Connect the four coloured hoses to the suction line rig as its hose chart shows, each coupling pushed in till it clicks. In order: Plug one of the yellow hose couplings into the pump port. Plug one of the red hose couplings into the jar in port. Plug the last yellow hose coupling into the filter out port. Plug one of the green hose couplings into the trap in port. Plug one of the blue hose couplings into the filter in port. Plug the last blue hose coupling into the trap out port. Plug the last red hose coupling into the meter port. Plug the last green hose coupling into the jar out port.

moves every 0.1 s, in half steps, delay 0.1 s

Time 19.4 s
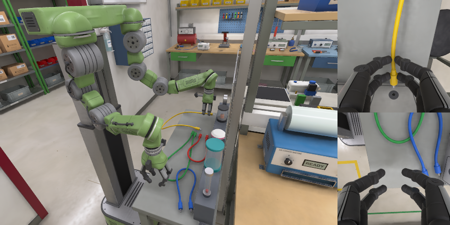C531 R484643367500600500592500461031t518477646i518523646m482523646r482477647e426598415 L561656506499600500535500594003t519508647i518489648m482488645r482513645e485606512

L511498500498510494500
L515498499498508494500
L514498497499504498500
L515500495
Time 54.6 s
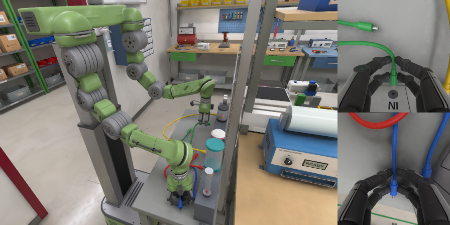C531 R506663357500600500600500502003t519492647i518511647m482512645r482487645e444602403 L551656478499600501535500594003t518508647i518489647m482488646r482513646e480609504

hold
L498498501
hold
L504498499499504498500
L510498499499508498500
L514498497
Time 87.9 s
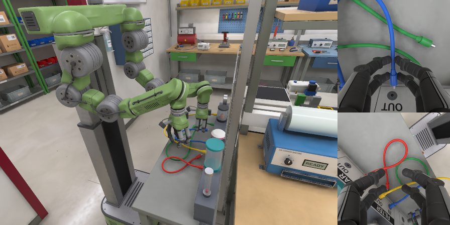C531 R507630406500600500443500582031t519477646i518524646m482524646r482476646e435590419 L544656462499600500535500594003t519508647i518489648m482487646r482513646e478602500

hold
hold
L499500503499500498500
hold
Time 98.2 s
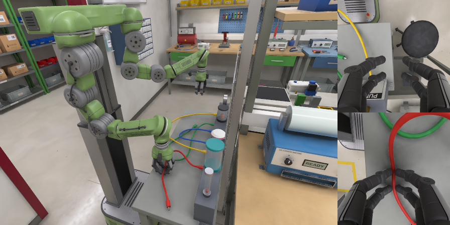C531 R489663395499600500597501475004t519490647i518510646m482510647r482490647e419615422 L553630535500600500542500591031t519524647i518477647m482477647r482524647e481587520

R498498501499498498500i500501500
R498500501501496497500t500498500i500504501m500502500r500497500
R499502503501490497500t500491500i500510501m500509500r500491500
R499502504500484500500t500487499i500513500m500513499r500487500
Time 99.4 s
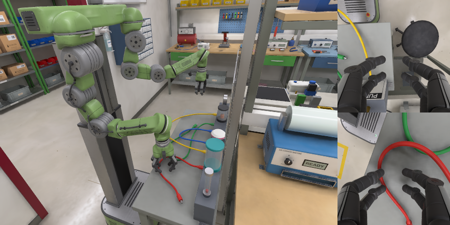C531 R490660397500600500599500514033t519475646i518524647m482525646r482476647e419613422 L553630535500600500542500591031t519524647i518477647m482477647r482524647e481587520

R516462467500476500500
R526472446500472500500
R534484435500470500500
R538494432500470500500
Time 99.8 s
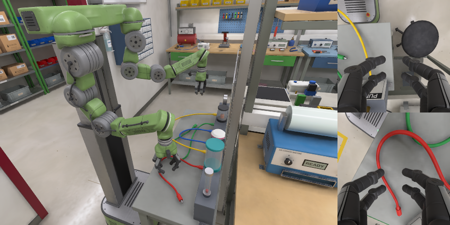C531 R494654389500600500596500529033t519475646i518524647m482525646r482476647e424611419 L553630536500600500542500591031t519524647i518477647m482477647r482524647e481587519

R536500432500470500500
R531498438499472498500
R526498448499478498500
R520498459499482498500
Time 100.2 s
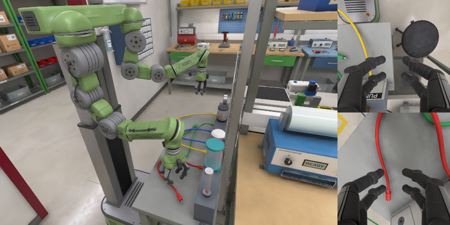C531 R502654376500600501588499548033t519475646i518524647m482525646r482476647e435608413 L553630535500600500542500591031t519524647i518477647m482477647r482524647e481587520

R513498472498488501500
R507498485
R502498493499498498500
R499498498
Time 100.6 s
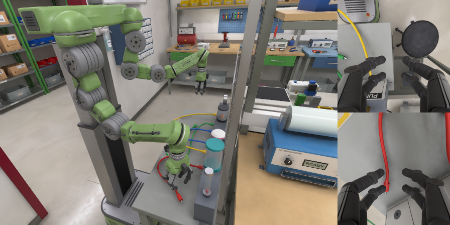C531 R505654371500600500584500555033t519475646i518524647m482525646r482476647e440607409 L553630535500600500542500591031t519524647i518477647m482477647r482524647e480587520

hold
hold
R495504493500506500500t500502500i500497500m500498500r500503500
R493512486498512501500t500504500m500496500r500504500
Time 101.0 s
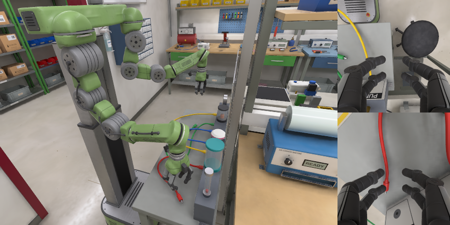C531 R505654371501600501584499555033t519475646i518524647m482525646r482476647e440607409 L553630535500600500542500591031t519524647i518477647m482477647r482524647e480587520

R490524476498518501500t500502500i500499500m500499500r500501500
R489534474498520501500t500509497i500486495m500487496r500514495
R491536480500516500500t500501500i500499500m500499500r500501500
R493532487t500506498i500491497m500491497r500509497
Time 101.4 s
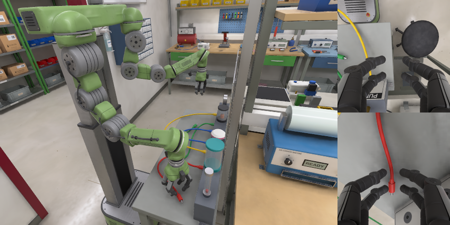C531 R503659366500600500590500544018t519482645i518516645m482517645r482484644e439609408 L553630535500600500542500591031t519524647i518477647m482477647r482524647e481587520

R494524496t500497502i500506502m500504502r500494502
R497514499
R498506501i500506502r500494502
hold
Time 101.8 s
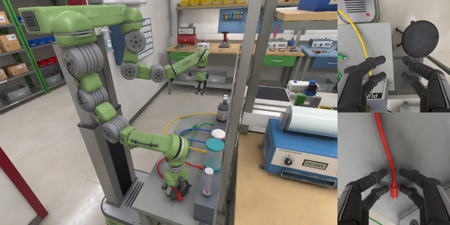C531 R503664365500600500591500542023t519480646i518519646m482519646r482481646e439610408 L553630535500600500542500591031t519524647i518477647m482477647r482524647e480587520

hold
hold
Rt500502500i500498500m500498500r500502500
Rt500505500i500496500m500496500r500504500
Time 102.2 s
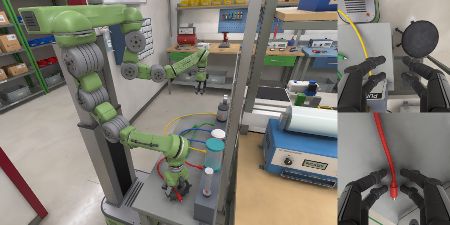C531 R503664365500600500591500542023t519480646i518520646m482520646r482480646e439610408 L553630535500600500542500591031t519524647i518477647m482477647r482524647e481587520

hold
Rt500505500i500496500m500496500r500504500
Rt500505500i500496500m500496500r500504500
Ri500496500m500496500r500504500
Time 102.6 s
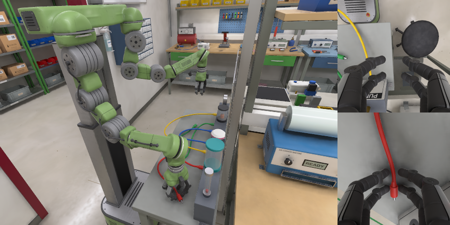C531 R503664365500600500591500542014t519486646i518515646m482516646r482484646e439610408 L553630535500600500542500591031t519524647i518477647m482477647r482524647e481587520

Rt500505500i500496500m500501500r500499500
Rt500505500i500496500m500501500r500499500
Rt500505500i500496500
Rt500505500i500495500
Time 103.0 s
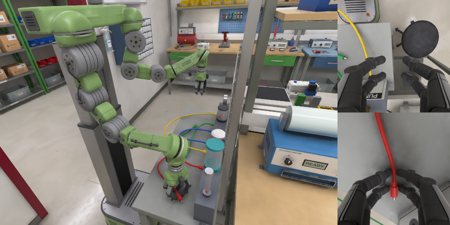C531 R503663365500600500591500542006t519490647i518512647m482516647r482484647e439610408 L553630535500600500542500591031t519524647i518477647m482477647r482524647e481587519

Rt500506500i500494500
Ri500496499
Rt500518490i500476487m500478490r500523490
Rt499533478i500457469m500458474r500542474
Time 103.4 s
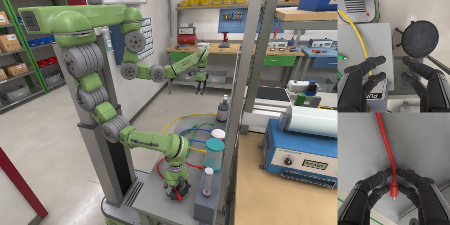C531 R503663365500600500591500542005t519492648i518512648m482514646r482486646e439610408 L553630535500600500542500591031t519524647i518477647m482477647r482524647e481587519

R498504501t499541467i500447452m500450458r500551458
R496494499t499540469m500451460
R495484498500498500500i500447453r500549459e498502501 Le497488499
R495472493500488500500
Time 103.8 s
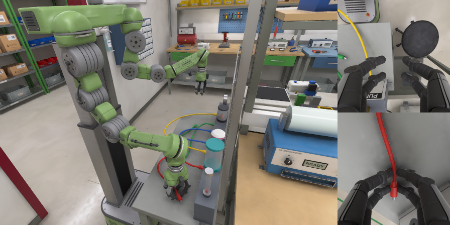C531 R502663365500600500591500542003t519493647i518512647m482512645r482488645e439610408 L553630535500600500542500591031t519524647i518477647m482477647r482524647e481587520

R496466489500474500500i500447454
R493472486500460500500
R494480483500450500500
R495488479500444500500
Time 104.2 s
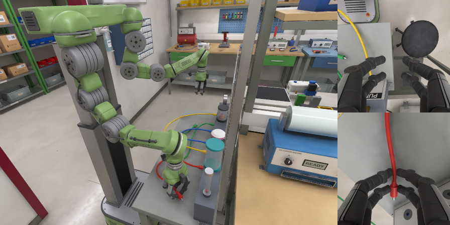C531 R502657362500600500580500560003t519493647i518512647m482512645r482488645e440609407 L553630535500600500542500591031t519524647i518477647m482477647r482524647e480586519

R497492478500444500500
R499496479500448500500
R502496482500454500500
R505498485500462500500
